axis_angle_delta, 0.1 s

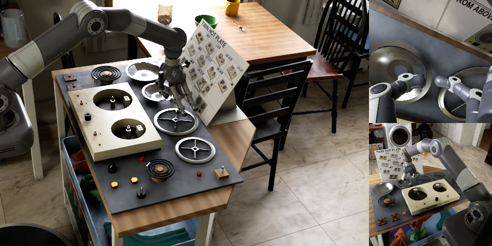R 753 118 894, 0 -1 -100, 29 -96 0, 17, tips 0 -22 158, 30 122 159, 0 19 160, -30 122 159. Base. Camera -41 -1405 2050, 40 70 -59, 89 -45 8

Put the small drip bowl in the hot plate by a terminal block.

position: 0.0 0.0 0.0; rotation: -0.15 -0.72 0.67 0.1; gripper: 1.1; thumb: 0.0 0.5 0.0; index: 0.0 0.3 -0.3; middle: 0.0 -0.4 0.0; ring: 0.0 0.4 -0.3
